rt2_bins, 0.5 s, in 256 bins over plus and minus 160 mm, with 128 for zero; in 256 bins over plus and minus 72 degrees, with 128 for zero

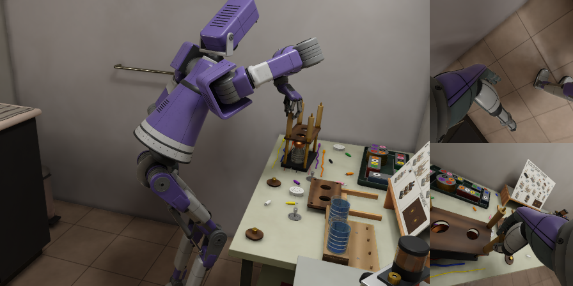R 422 -105 1010, 0 0 -100, 39 -92 0, 20, tips 18 29 125, 23 63 125, 6 65 126, -10 43 56. L 17 366 485, -53 -61 -59, -30 -52 80, 96, tips 15 12 123, 21 -106 124, 4 -106 125, -13 -107 122. Base. Camera -553 -1482 1512, 38 85 -37, 92 -39 5

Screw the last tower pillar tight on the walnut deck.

0 128 128 128 128 128 190 167 127 123 128 128 132 128 128 133 128 128 127 132 128 128 128 128 128 128 0 128 128 128 128 128 128 128 128 128 128 128 128 128 128 128
